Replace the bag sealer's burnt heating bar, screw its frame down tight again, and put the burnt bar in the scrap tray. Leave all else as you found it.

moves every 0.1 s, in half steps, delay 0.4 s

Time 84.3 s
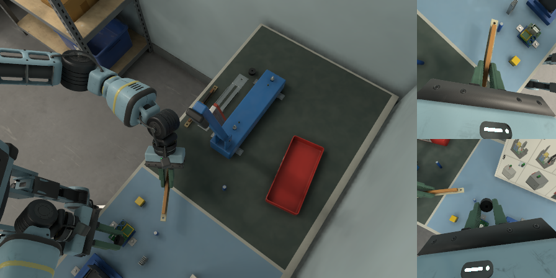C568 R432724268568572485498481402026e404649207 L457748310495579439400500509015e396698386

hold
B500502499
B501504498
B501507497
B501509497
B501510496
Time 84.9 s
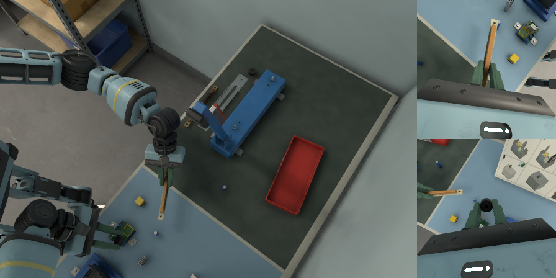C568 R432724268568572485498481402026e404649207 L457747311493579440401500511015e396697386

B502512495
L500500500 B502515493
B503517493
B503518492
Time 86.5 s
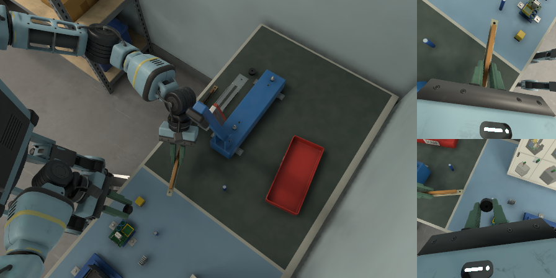C568 R436724290566572479489481402026e403649231 L465747330487579441402500521015e411697409

B506537484
B506538483
B506539483
B506539483
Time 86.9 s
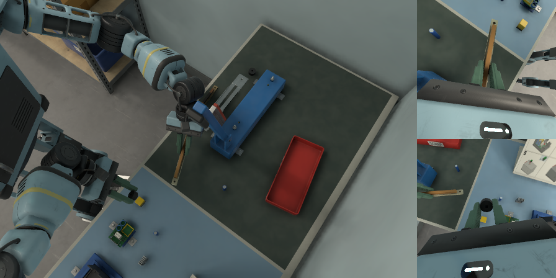C568 R439724301565572475484481403026e403649245 L470748340484579441403500526015e421697423

B506539483
B506540483
B506540483
B506540483
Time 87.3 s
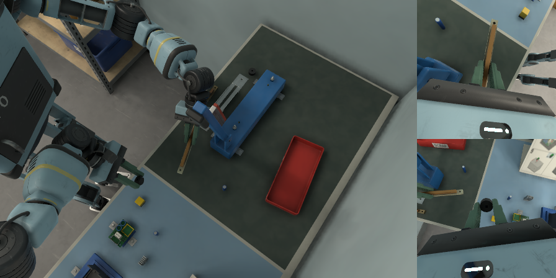C568 R442724310564572472479481404026e403649255 L475748348482579442405500530015e429697432

B506540483
B506540483
B506540483
B507540483
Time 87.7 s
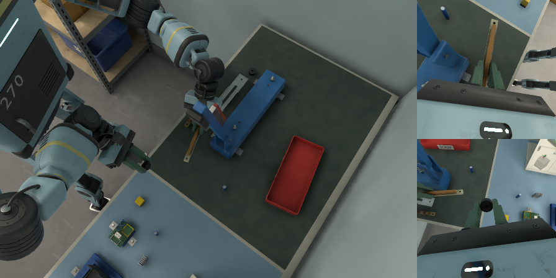C568 R447724322562572469474481405026e405649268 L481748357479579443406500535015e439697443

B507540483
B506539483
B505538483
B505537484
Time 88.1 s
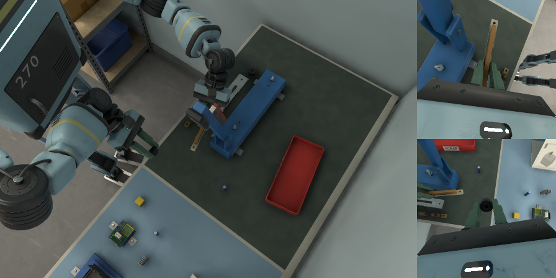C568 R452724334560572465469481407026e407649285 L489748368475579444409500541015e453697457

B506536485
B506535485
B505534485
B505533486
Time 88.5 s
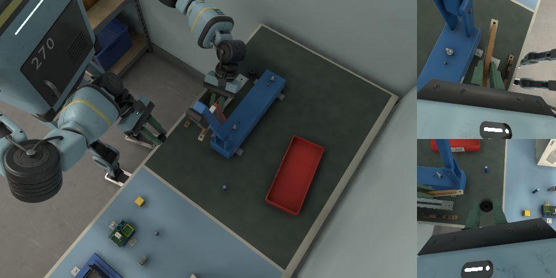C568 R457724343558572463465481408026e409649294 L495748375473579446411500545015e462697465

B505532486
B505531487
B504529487
B504528488
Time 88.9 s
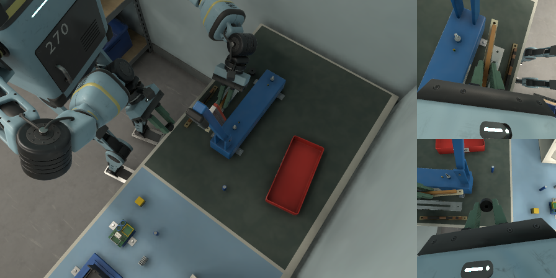C568 R462724352557572460460481410026e412649306 L502748382470579447413500549015e473697474

B504526489
B504524490
B503523490
B503521491
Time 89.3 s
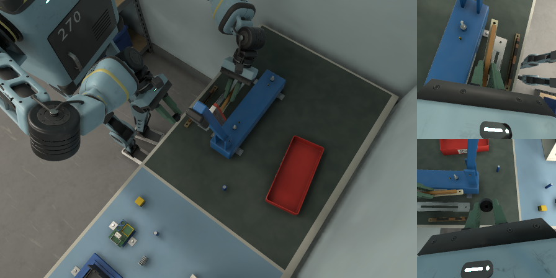C568 R467724360555572458457481412026e415649315 L508748388468579448415500552015e483697481

B503519492
B503517493
B502515493
B502513494
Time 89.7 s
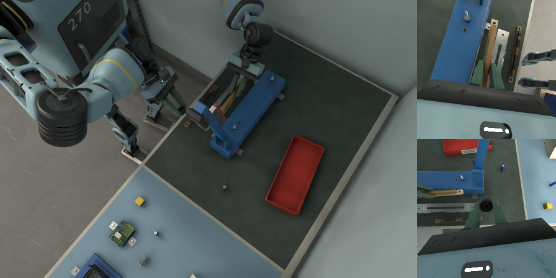C568 R471724366554572456454481413026e418649323 L512748393467579449416500555015e491697487

B501511495
B501509497
B501507497
B501504498
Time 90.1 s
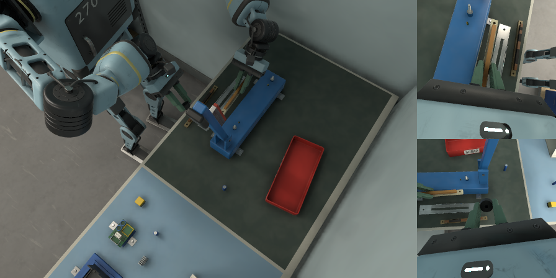C568 R474724370553572455452481414026e420649329 L516748396466579450418500557015e497697490

B500502499
hold
hold
hold
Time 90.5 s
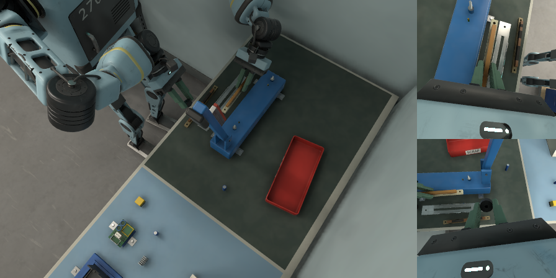C568 R475724372552572454451481415026e422649332 L518748398465579450418500558015e500697492

hold
L509492492
L521484481500502500500
L537470466500504500500
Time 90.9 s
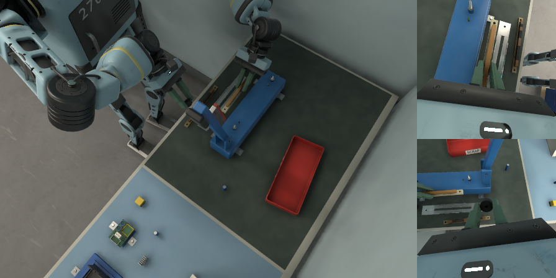C568 R475724372552572454451481415026e422649332 L517748398465579450418500558015e500697493

L550464453501504498500
L547480456
L534506469501502498500
L517524486
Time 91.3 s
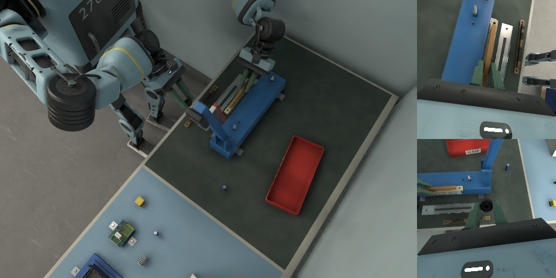C568 R475724372552572454451481415026e422649332 L521745395464579451419500558015e501696490

L507526495
L503522503
L502512501
L500506500
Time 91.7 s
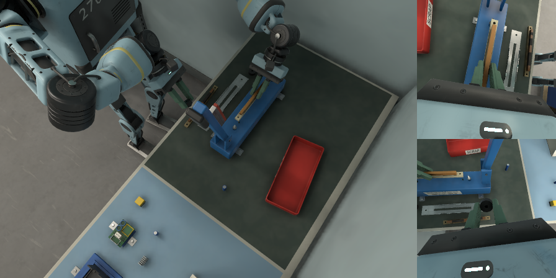C568 R475724372552572454451481415026e422649332 L529744386463580452420500560015e500687470

hold
hold
hold
L503500503
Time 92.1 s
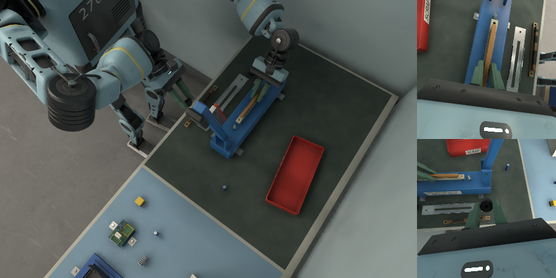C568 R475724372552572454451481415026e422649332 L530747387464580452420500560015e499687469

L505502504499500502500
L503508503
L500512500
L498514499
L498512499
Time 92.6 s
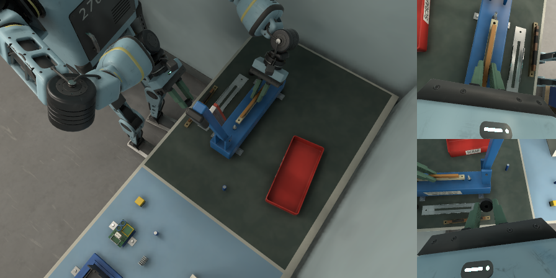C568 R475724372552572454451481415026e422649332 L530748387464580452420500560015e499687469

L500508500
hold
hold
hold
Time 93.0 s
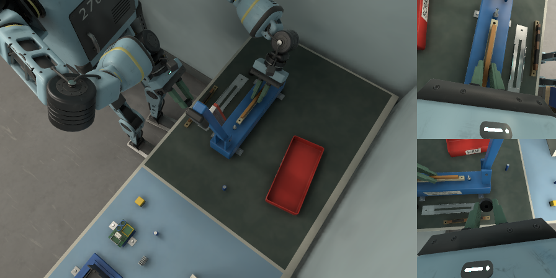C568 R475724372552572454451481415026e422649332 L530750387463580452420500560015e498687467

L500500500500500500521
hold
hold
hold
hold
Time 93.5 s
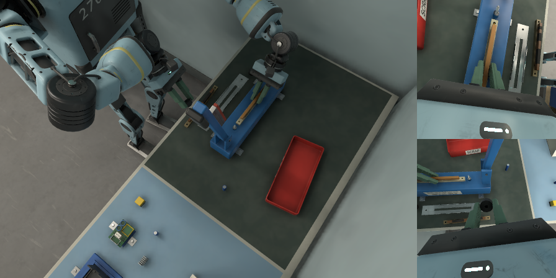C568 R475724372552572454451481415026e422649332 L530751387463580452420500560015e498687467

L500486500
L497472503
L484466507499500502500
L463468513497500503500
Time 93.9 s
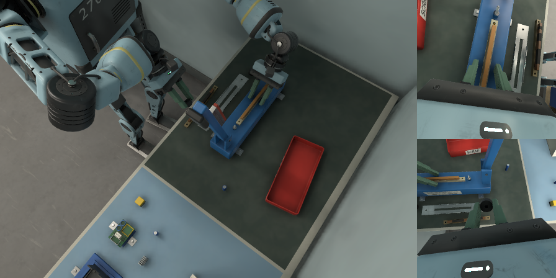C568 R475724372552572454451481415026e422649332 L530751387463580452420500560036e498687466

L438488521493500505500
L417514527492500506500
L410534529491500508500
L417540524489502507500
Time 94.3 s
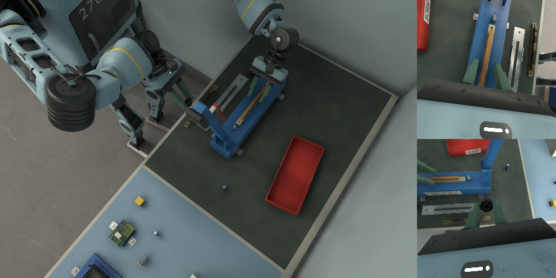C568 R475724372552572455451481415026e422649332 L529746388463579451420500560036e500688472

L436534517492502506500
L460522511496500505500
L482510506
L494504501
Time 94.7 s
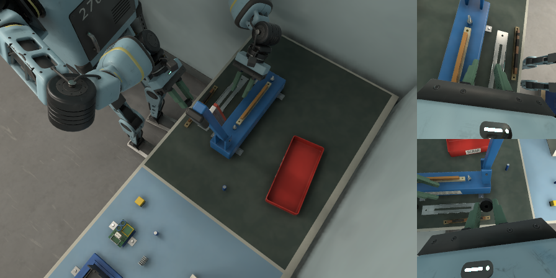C568 R475724372552572455451481415026e422649332 L511748394460574446420500560036e497701493

hold
hold
L498514499500500500524
L497528497
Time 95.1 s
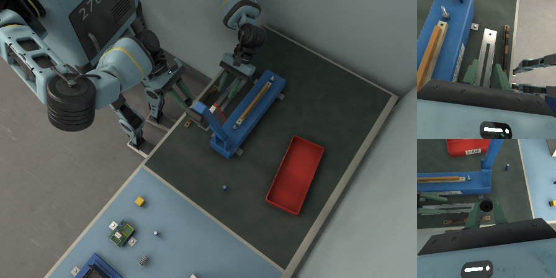C568 R475724372552572454451481415026e422649332 L503752396458572444420500560036e496704497

L494544495
L494548492498500499500
L492542491
L494528492
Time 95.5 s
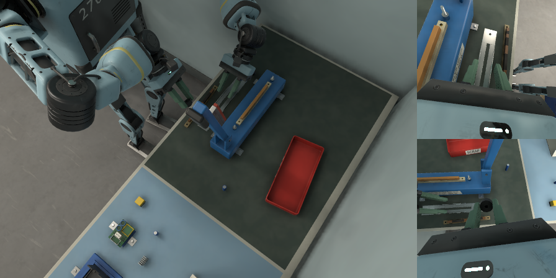C568 R475724372552572454451481415026e422649332 L503753396458572444420500560036e495704496

L497514495
hold
hold
hold
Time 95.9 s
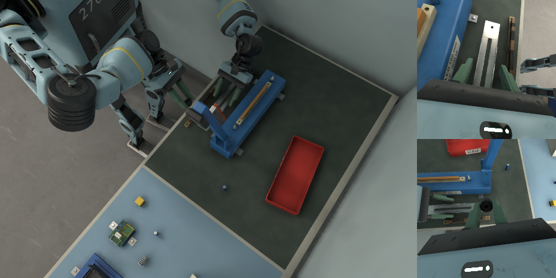C568 R475724372552572454451481415026e422650332 L501763394458572444420500560060e492708493

L500504497500500500460
L500504497500500500460
L500504497498498499460
L498504499498498499460
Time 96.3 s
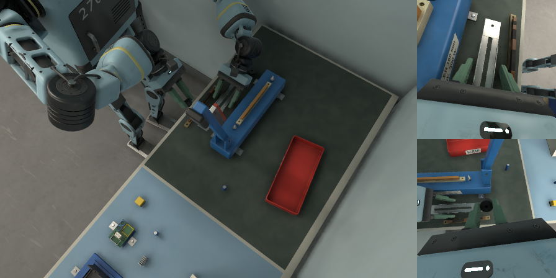C568 R475724372552572454451481415026e422649332 L501764394458572444420500560060e492708492

L498502499501500498490
L498490499501500498490
L500470500498500499490
L505438504
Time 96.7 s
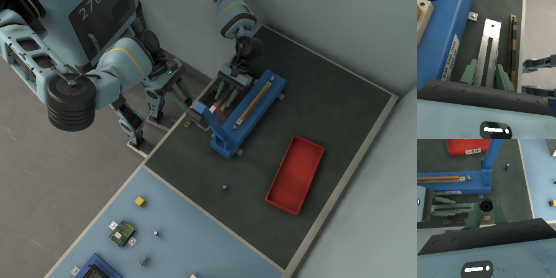C568 R475724372552572454451481415026e422650332 L501764393458571444420500560042e492708492

L509416511
L523406514e524472518
L538408508
L561434483
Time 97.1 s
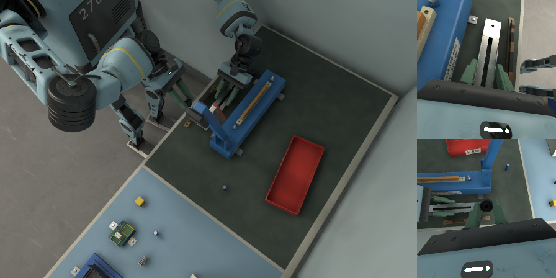C568 R475724372552572454451481415026e422650332 L501760393458572444420501560042e493707493

L582466461
L580488455
L569496458
L557502467
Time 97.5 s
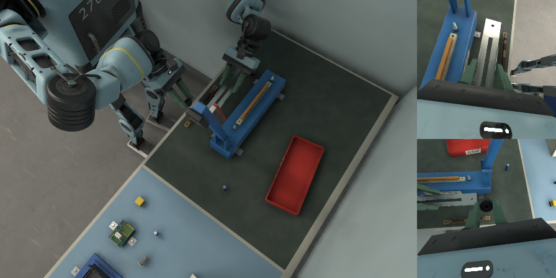C568 R475724372552572454451481415026e422649332 L510740394459572444420501560042e499699494

L536512478
L519522490
L507520498
L503512500
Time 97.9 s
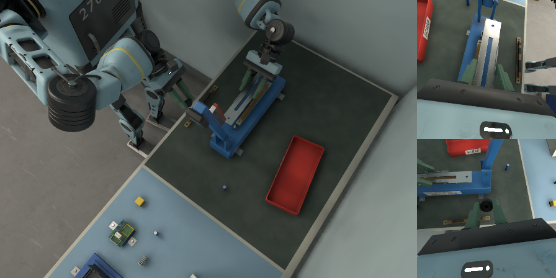C568 R475724372552572454451481415026e422649332 L525739385458571444420500560042e500690476

hold
hold
hold
hold
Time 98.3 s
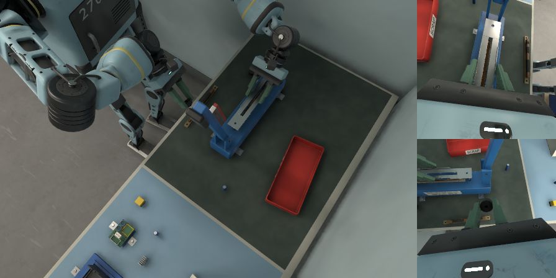C568 R475724372552572454451481415026e422649332 L528742384458572444420500560042e499688470

L500504500502502501500
L498508499
L497510497
L498512499
L500514500
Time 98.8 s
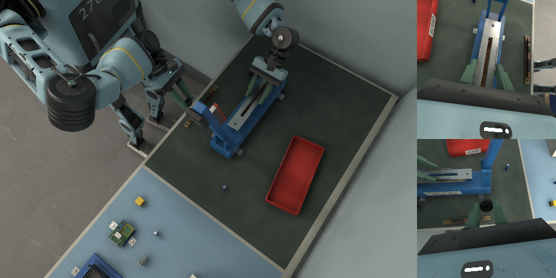C568 R475724372552572454451481415026e422649332 L528743384458572444420500560042e499688470

L502516501
L502516501
L500514500
hold
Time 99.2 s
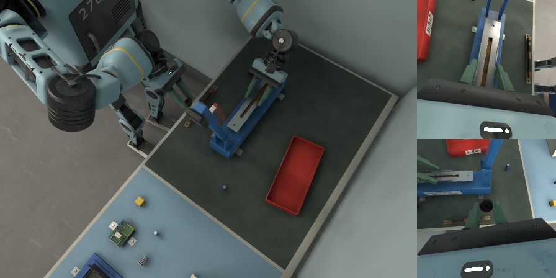C568 R475724372552572454451481415026e422649332 L527746383457572445421500561042e498687466

hold
hold
L500502500500500500514
hold
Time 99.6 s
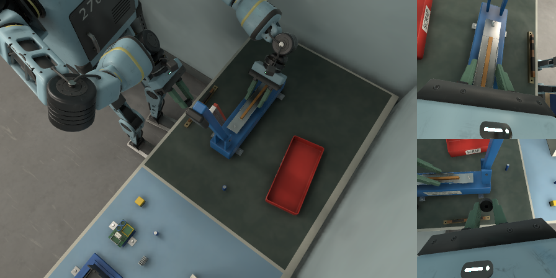C568 R475724372552572454451481415026e422649332 L527749384457572445421499561042e497687464

hold
hold
L500492500
L500478500
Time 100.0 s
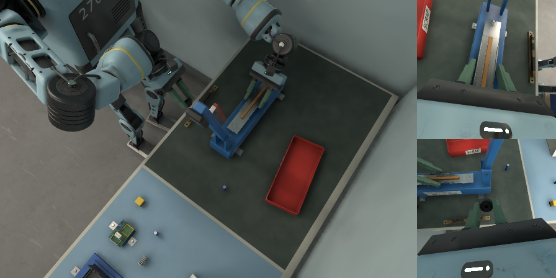C568 R475724372552572454451481415026e422649332 L527749384457572445421500561056e496687464

L496474502503496500500
L483480504504488498500
L474488507505482497500
L468490507507478495500
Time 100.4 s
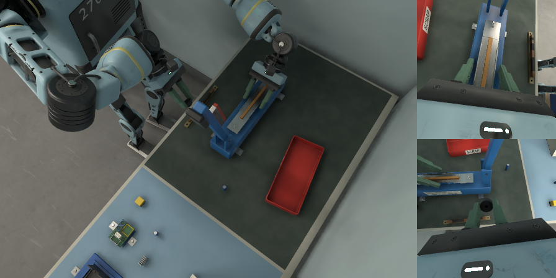C568 R475724372552572455451481415026e422650332 L527747383457572445421500561056e497687464

L460494508509472495500
L453502510511468496500
L449504512511466496500
L450502510510466498500
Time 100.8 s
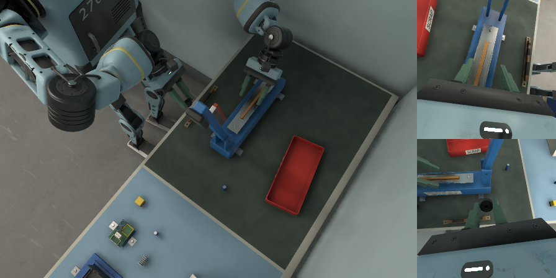C568 R475724372552572455451481415026e422649332 L523743385467575443414500551056e500694480

L450500510510466498500
L450502513511466499500
L450502513513466500500
L454504514513466500500
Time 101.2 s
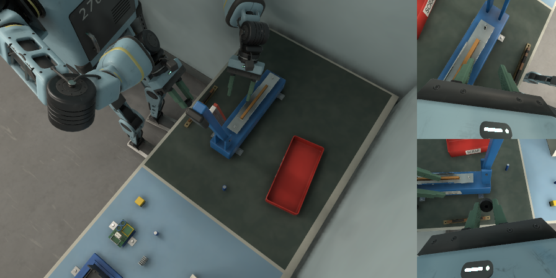C568 R475724372552572455451481415026e422649332 L514744387482580443405500530056e500697490

L460504516513466500500
L471502520513464500500
L482502521513464503500
L491504524513466503500
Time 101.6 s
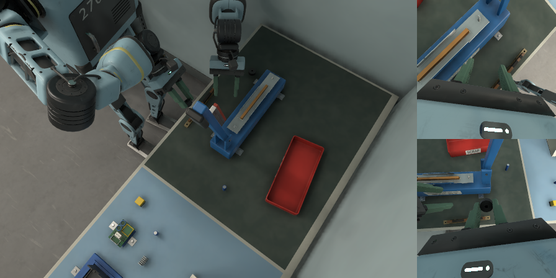C568 R475724372552572454451481415026e422649332 L502744390499586449400500502056e499700495

L504504527513466503500
L517504530512466505500
L527504533512466505500
L536504535512466505500e497504503
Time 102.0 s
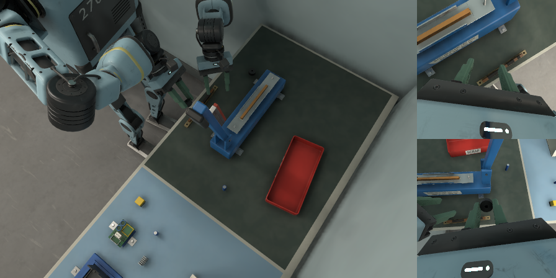C568 R475724372552572454451481415026e422649332 L498744394509590457402500479056e497702495

L540504536510466506500
L544506537512466507500
L544504537511466509500
L543502536509466508500
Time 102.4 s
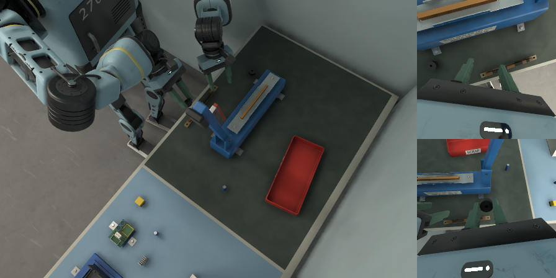C568 R475724372552572454451481415026e422649332 L502745401516594469411500454056e497703495

L543504536509466508500
L544504537508466509500
L543504536508466509500
L543504536508466509500
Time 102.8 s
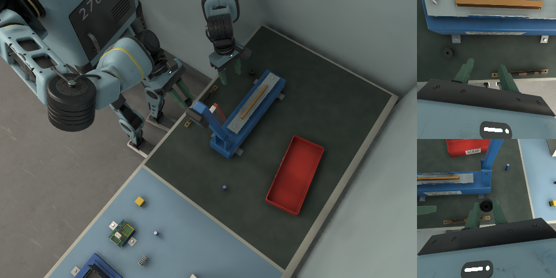C568 R475724372552572454451481415026e422649332 L511746409517597481426499433056e497702496

L541504535507466511500
L541504535505466512500
L536508532504466511500
L528518526504468511500
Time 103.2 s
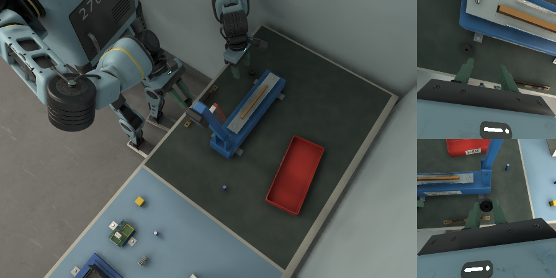C568 R475724372552572454451481415026e422649332 L521747417514599491446500416056e498701497

L516530516504468511500
L508532506502472510500
L502526501501482506500
L500516500500490503500
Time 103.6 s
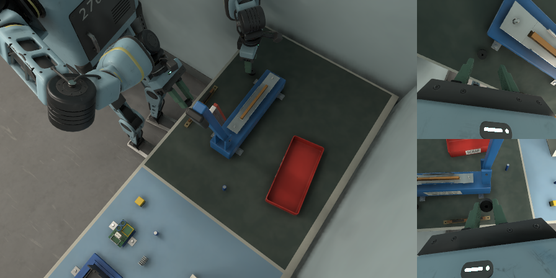C568 R475724372552572454451481415026e422649332 L529749424507600498469500405056e499700498

L499508502
hold
L500500500500500500500
hold
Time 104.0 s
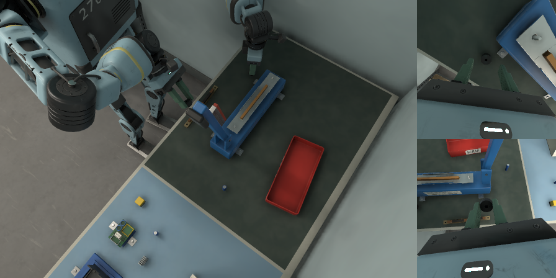C568 R475724372552572454451481415026e422650332 L530755426500600500486500401056e498701496

L500504500500500500484
L500512500
L500524500
L500534500
L500536500
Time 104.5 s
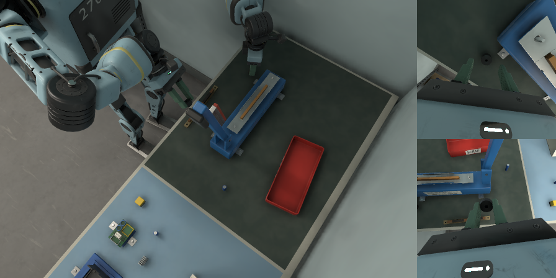C568 R475724372552572454451481415026e422649332 L530755426500600500488500401056e497702496

L502528501
L502518501
hold
L498502499
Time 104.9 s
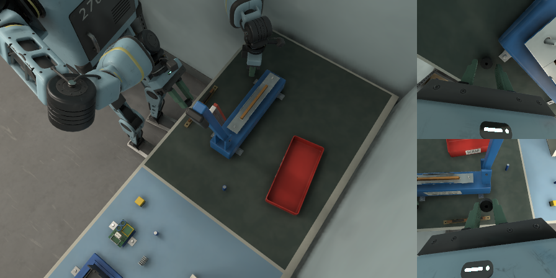C568 R475724372552572454451481415026e422649332 L530761426500600500488500401040e496703495

hold
hold
L500500500500500500460
hold
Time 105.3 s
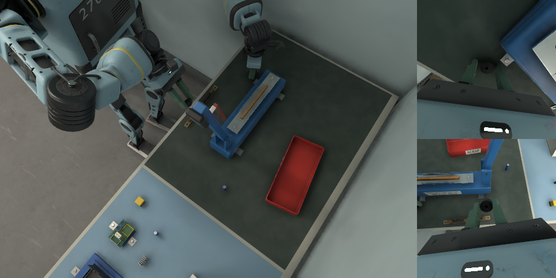C568 R475724372552572454451481415026e422649332 L530765426500600500488500401040e495704495

hold
hold
R506502499502500501500 L500494500
R517506498505500507500 L500480500
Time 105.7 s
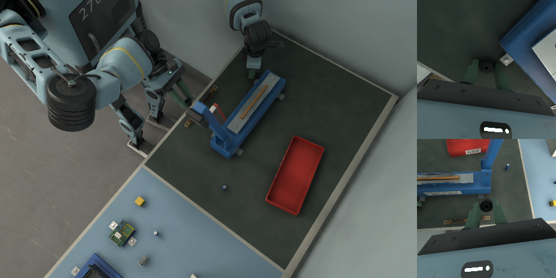C568 R475724372552572454451481415026e422649332 L530765426500600500488500401029e495704494

R531512497508498512500 L501460496500492500500
R554518495515498520500 L500442487500480500500
R568524494521498525500 L501432480502472501500
R575526495522498529500 L503432474502466501500
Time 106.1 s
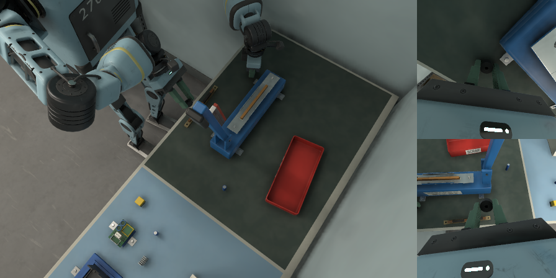C568 R476724372551573455451482415026e422649332 L530764426500600500488500401027e496704495

R576526493522496529500 L510440469500464500500
R576524490522496529500 L521448465500464500500
R571520484521498528500 L531458463500466500500
R563514477518498525500 L538470464500468500500e511460452
